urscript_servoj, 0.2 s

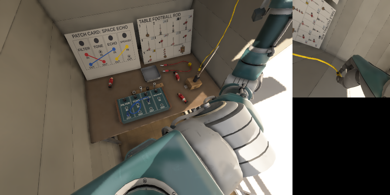R joints 17 57 50 110 40 -82 -76, 403 -647 1263, 35 -90 -27, 93 36 -1, 1, tips 16 36 124, 16 59 125, 6 45 63, -10 43 56, -22 42 51. Torso joints 697. Head -30 63. Camera 106 -38 1398, 39 -22 -89, -50 -87 0
servoj([0.3002, 0.9991, 0.8747, 1.9272, 0.6997, -1.4389, -1.3228])
rq_move(252)
set_thumb([0.016, 0.036, 0.124])
set_index([0.016, 0.059, 0.125])
set_middle([0.006, 0.045, 0.063])
set_ring([-0.010, 0.043, 0.056])
set_little([-0.022, 0.042, 0.051])
set_torso([0.697])
set_head([-0.5218, 1.0982])

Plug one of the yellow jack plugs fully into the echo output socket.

servoj([0.4108, 1.1785, 0.7853, 1.8127, 0.9010, -1.5466, -1.2287])
rq_move(254)
set_thumb([0.017, 0.053, 0.118])
set_index([0.019, 0.044, 0.119])
set_ring([-0.010, 0.044, 0.055])
set_little([-0.021, 0.042, 0.051])
